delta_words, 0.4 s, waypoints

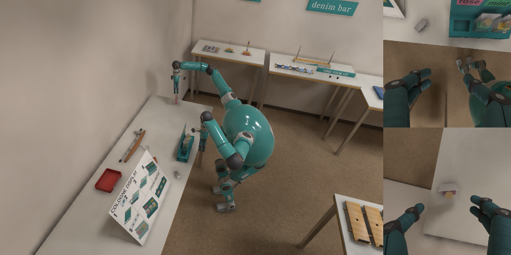R -72 1154 1787, 1 100 0, 3 0 -100, 88, tips 0 -53 145, 12 52 147, -12 52 147. L 135 1093 1051, 0 100 0, 23 0 97, 61, tips 0 40 146, 12 -38 147, -12 -38 147. Base. Camera 1307, 4 67 74, 100 -6 0

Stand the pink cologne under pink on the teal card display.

R right 4 down 51 near 5 ccw 2 close 11t500507500i500493500m500493500 L right 0 open 1t500500500i500500500m500500500 B500500500
